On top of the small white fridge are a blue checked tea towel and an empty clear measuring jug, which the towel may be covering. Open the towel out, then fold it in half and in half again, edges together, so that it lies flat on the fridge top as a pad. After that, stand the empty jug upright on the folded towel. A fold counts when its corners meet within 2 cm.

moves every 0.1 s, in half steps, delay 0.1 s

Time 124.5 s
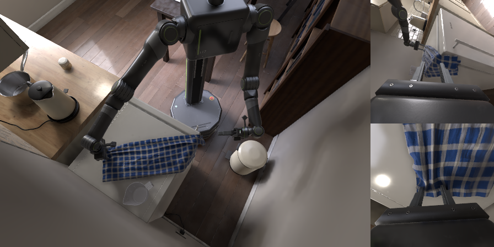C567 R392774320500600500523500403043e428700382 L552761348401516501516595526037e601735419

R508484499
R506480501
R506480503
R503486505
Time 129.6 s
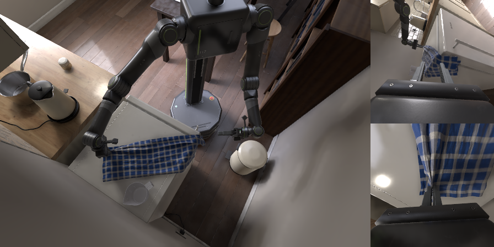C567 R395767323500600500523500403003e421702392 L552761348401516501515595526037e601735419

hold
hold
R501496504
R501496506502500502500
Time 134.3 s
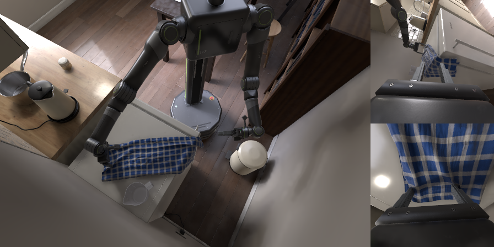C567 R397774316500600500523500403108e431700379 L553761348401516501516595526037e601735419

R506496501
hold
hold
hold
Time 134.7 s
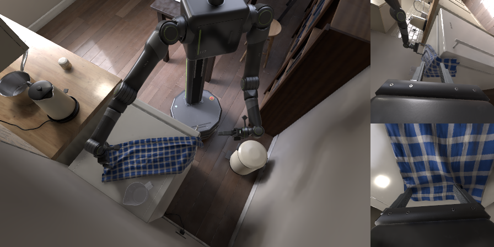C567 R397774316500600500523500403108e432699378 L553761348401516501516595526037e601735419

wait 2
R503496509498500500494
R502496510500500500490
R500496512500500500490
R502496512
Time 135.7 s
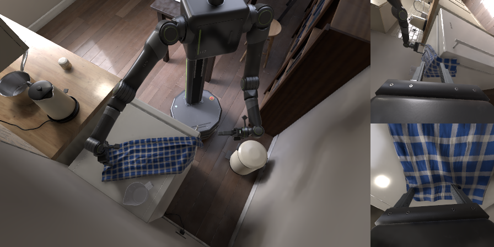C567 R397774318500600500523500403095e430701381 L552761348401516501515595526037e601735419

R500498512
R500498512
hold
R503496507
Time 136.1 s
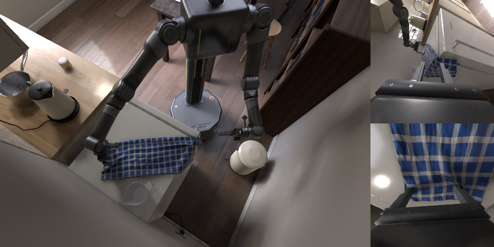C567 R396774319501600500523500403108e428702384 L553761348401516501515595526037e601735419

R503488505
R501480504500500502490
R498480512500500502490
R495484519500500500460
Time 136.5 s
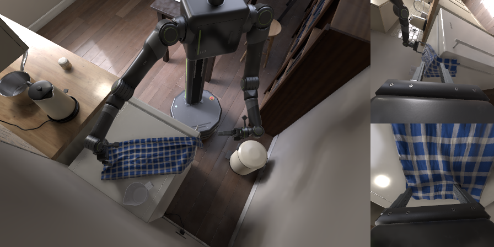C567 R396771319500600500523500403108e427702385 L552761348401516501516595526037e601735419

R490488523500500500460
R486492522500500500460
R487496520500500500460
R489500517500500500460
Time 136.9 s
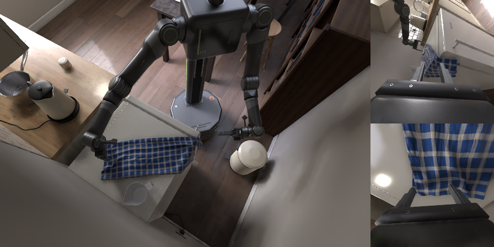C567 R393770324500600500523500403075e422702390 L552761348401516501515595526037e601735419

R494502511498500500466
R499504508
hold
hold
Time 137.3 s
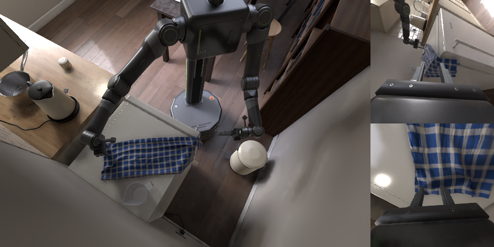C567 R392771325500600500523500403041e422703391 L553761348401516501516595526037e601735419

hold
R496498510500500500489
R492498515500500500485
R492502515
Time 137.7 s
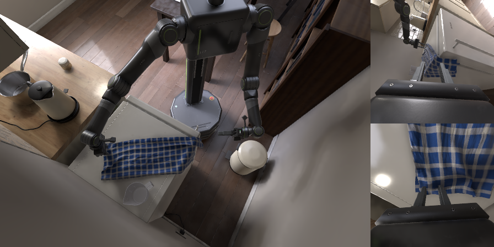C567 R390771326500600500523500403026e421702392 L553761348401516501516595526037e601735419

R494504511
R498506510
R503504507
R503502505
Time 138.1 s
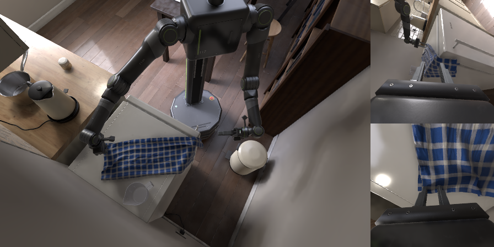C567 R389773327500600500523500403026e421703393 L552761348401516501515595526037e601735419

R501500504
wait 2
R503498505500500500490
R503498505500500500490
R502496502500500500490
R502496502
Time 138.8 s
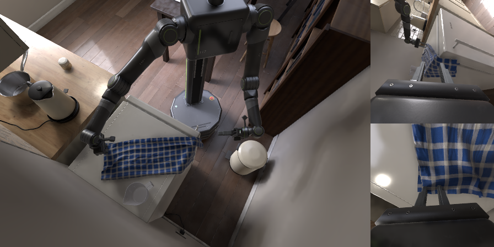C567 R389774327500600500523500403026e421703393 L553761348401516501516595526037e601735419

hold
R503496505500500500497
hold
hold
R501498504500500502508
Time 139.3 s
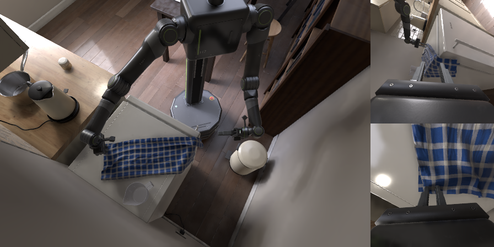C567 R389774327500600500523500403016e421703392 L552761348401516501516595526037e601735419

hold
hold
hold
R501496504500500500493
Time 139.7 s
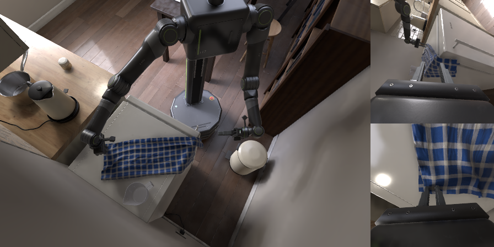C567 R389774327500600500523500403014e421703392 L553761348401516501515595526037e601735419

R503496505500500500493
R504496503500502500493
hold
R501498504498500500495
R501498504
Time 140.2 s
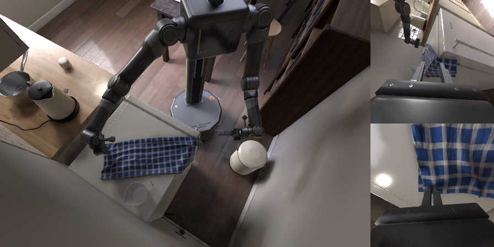C567 R389774327500600500523500403004e421703393 L552761348401516501515595526037e601735419

hold
hold
hold
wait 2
R506494503500500500514
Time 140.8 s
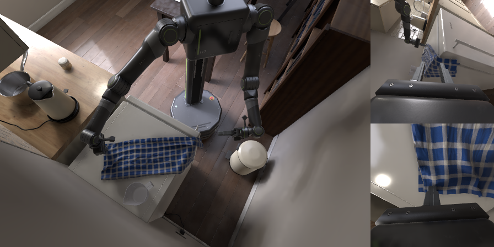C567 R389774327500600500523500403000e421703393 L553761348401516501515595526037e601735419

R508492503500500500530
R506492503
R504494503
hold
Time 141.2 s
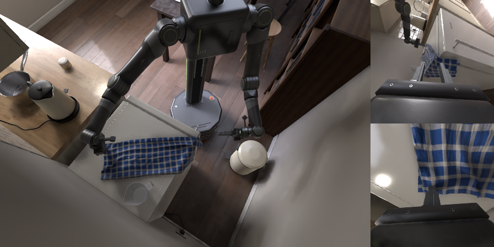C567 R390773327500600500523500403000e421703393 L552761348401516501515595526037e601735419

hold
R503500505
R503502505
R501502504
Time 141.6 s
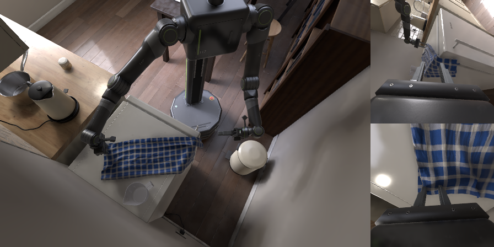C567 R390773327500600500523500403030e421703393 L553761348401516501516595526037e601735419

R502500502
hold
hold
R501498504500500500490
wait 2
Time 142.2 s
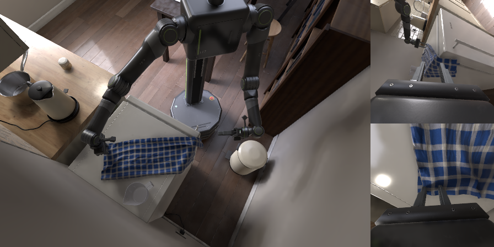C567 R390774327500600500523500403030e421703392 L553761348401516501515595526037e601735419

hold
hold
R504498503
R504498503500500500490
